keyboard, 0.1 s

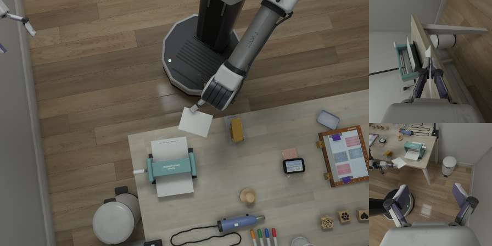R -507 797 329, 41 62 -67, -88 7 -47, 96. L 50 1213 191, -70 44 -57, 32 90 31, 1. Camera 1246, 1 99 10, 100 -1 0

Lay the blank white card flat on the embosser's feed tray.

L> a4 r19 q1 l2 x1
